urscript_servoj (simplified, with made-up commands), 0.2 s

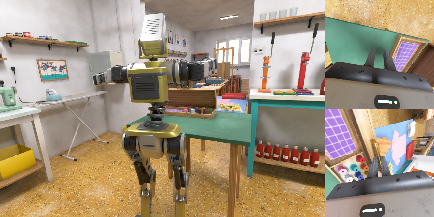R joints 97 19 -96 88 -128 81 -3, 604 -73 245, 69 -16 -71, 69 -17 70, 10. L joints 77 61 -79 119 76 -85 -46, 422 229 157, 20 -5 -98, 95 -23 21, 23. Torso joints 425. Base. Camera -855 -281 399, 94 26 -23, 25 -97 -5
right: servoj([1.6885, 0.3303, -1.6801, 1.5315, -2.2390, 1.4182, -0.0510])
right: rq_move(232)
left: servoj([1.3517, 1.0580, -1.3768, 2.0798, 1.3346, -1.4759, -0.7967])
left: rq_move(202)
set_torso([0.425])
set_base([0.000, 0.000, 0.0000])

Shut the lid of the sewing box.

right: servoj([1.6798, 0.3446, -1.6932, 1.6258, -2.2619, 1.4565, 0.0105])
right: rq_move(239)
left: servoj([1.3521, 1.0571, -1.3769, 2.0800, 1.3342, -1.4768, -0.7957])
set_base([0.000, 0.000, -0.0001])
